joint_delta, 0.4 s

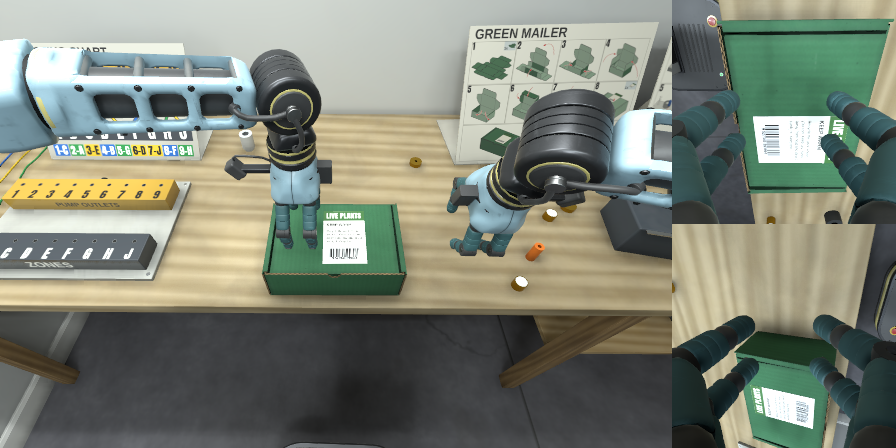R joints 110 60 -106 130 -100 78 72, 439 -186 169, 34 0 -94, -94 0 -34, 40, tips 19 -28 131, 19 28 131, -19 28 131, -19 -28 131. L joints 107 27 -106 100 -77 79 70, 454 65 148, 1 -1 -100, 100 1 1, 61, tips 19 38 131, 19 -39 132, -19 -39 131, -19 38 131. Torso joints 712. Base. Head 2 52. Camera 130 1 556, 62 2 -79, 3 -100 0

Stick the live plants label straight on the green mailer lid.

R500499500499500501500499t500500500i500501500m500500500r500500500 L559710493630508557425499t500501500i500501500m500501500r500500500 B500500500
